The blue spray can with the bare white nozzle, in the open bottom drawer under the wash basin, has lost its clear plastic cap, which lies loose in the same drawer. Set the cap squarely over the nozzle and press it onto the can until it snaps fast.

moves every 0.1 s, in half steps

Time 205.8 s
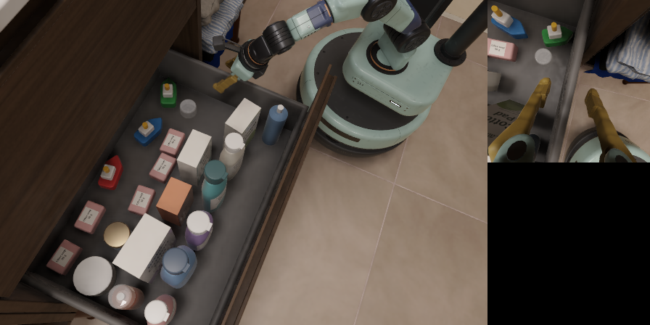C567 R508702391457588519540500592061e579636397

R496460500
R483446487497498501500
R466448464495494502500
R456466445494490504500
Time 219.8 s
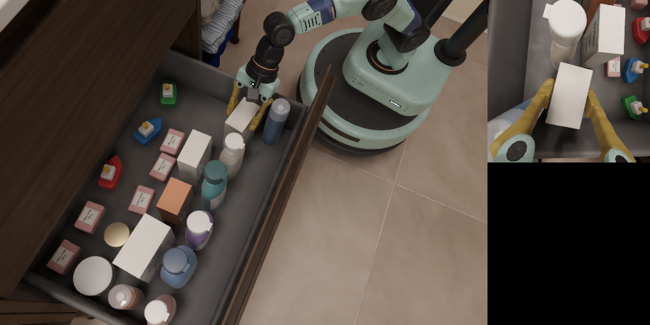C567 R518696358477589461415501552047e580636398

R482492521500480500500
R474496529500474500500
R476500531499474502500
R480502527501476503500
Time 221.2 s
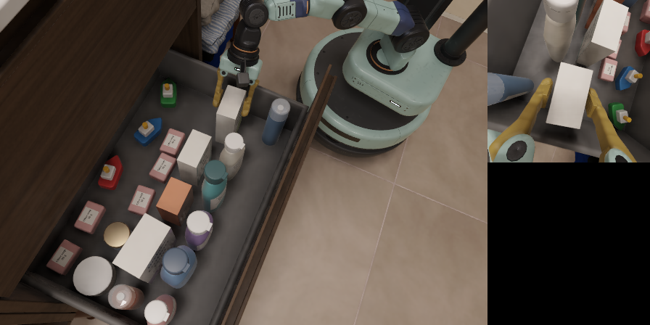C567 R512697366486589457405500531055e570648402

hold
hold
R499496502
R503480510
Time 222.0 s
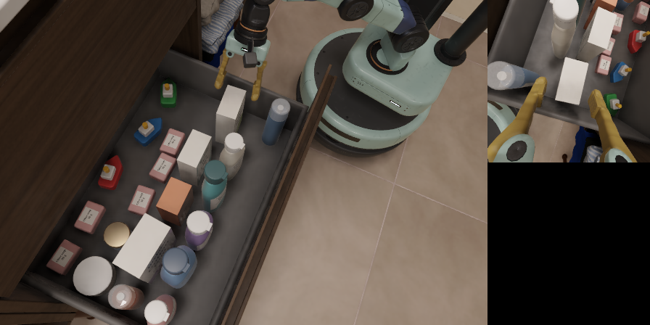C567 R516684371486590460405500532072e572643404

R541432522515504495500
R537446516513502494500
R528464510508502495500
R517484506
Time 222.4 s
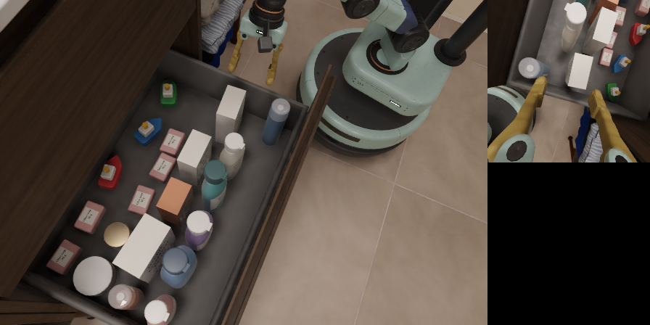C567 R522673374488594467406500534072e574641403

R508494503503500499500
hold
hold
hold
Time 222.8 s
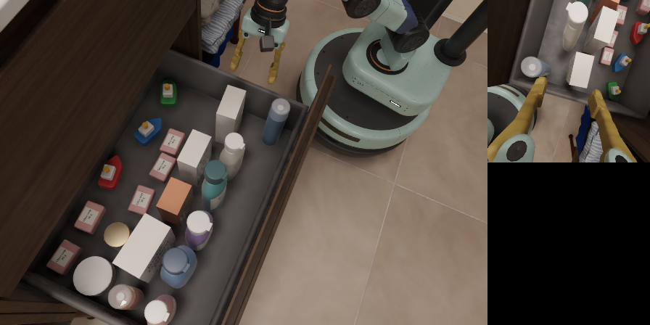C567 R523673374488594468406500534072e575640403

hold
hold
hold
hold
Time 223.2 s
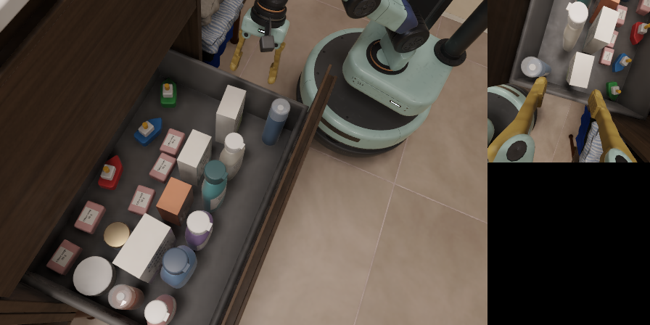C567 R523673374488594468406500534072e575640403

hold
hold
hold
hold
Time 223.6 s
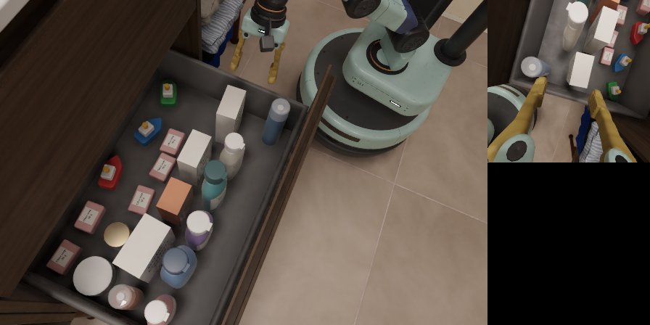C567 R523673374488594468406500534072e574640403

done
